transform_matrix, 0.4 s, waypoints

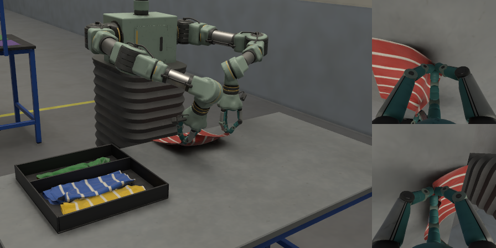R 507 -106 66, -48 0 -88, -76 51 42, 3, tips 0 -9 146, 7 4 146, -9 5 146. L 516 93 64, 0 0 -100, 75 66 0, 0, tips 0 10 146, 4 -4 146, -5 -2 142. Base. Camera 1668 -1005 655, -74 58 -34, 60 80 4
right matrix: -0.445 -0.756 -0.480 0.507 -0.862 0.506 0.003 -0.106 0.241 0.415 -0.877 0.066; gripper: 0.003; thumb: 0.000 -0.009 0.146; index: 0.007 0.004 0.146; middle: -0.009 0.005 0.146
left matrix: -0.661 0.751 -0.002 0.516 0.751 0.661 -0.002 0.093 0.000 -0.003 -1.000 0.064; gripper: 0.000; thumb: 0.000 0.010 0.146; index: 0.004 -0.004 0.146; middle: -0.005 -0.002 0.142
base: 0.000 0.000 0.000

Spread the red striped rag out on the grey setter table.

right matrix: -0.455 -0.772 -0.444 0.543 -0.863 0.506 0.006 -0.106 0.220 0.386 -0.896 0.049; gripper: 0.030; thumb: 0.000 0.017 0.130; index: -0.024 -0.014 0.120; middle: 0.023 -0.013 0.120
left matrix: -0.661 0.750 0.002 0.554 0.750 0.661 -0.002 0.093 -0.003 0.000 -1.000 0.045; gripper: 0.024; thumb: 0.000 -0.013 0.131; index: -0.025 0.014 0.119; middle: 0.016 0.009 0.124
